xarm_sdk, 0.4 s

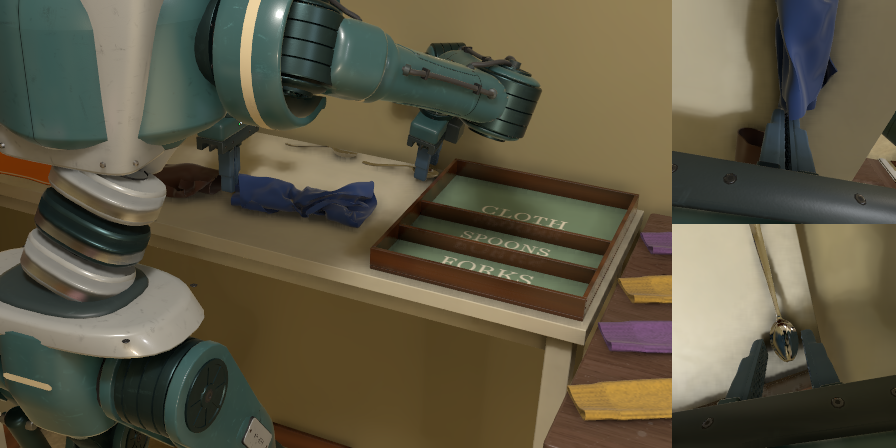R 597 -218 25, 26 19 -95, 97 -10 24, 36. L 400 45 28, -1 0 -100, -100 6 1, 2. Base. Camera -886 -650 719, 82 33 -46, 38 -93 1
right.set_servo_cartesian([596.6, -218.1, 24.7, 165.8, -12.0, 86.9])
right.set_gripper_position(275)
left.set_servo_cartesian([400.3, 45.4, 28.2, 179.2, 0.1, -93.5])
left.set_gripper_position(17)
base.move(0.0, 0.0, 0.0)

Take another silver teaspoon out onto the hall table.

right.set_servo_cartesian([587.5, -217.9, 53.8, 165.7, -12.0, 86.9])
left.set_servo_cartesian([400.2, 45.4, 28.3, 179.2, 0.1, -93.6])
left.set_gripper_position(0)
base.move(0.0, 0.1, 0.0)
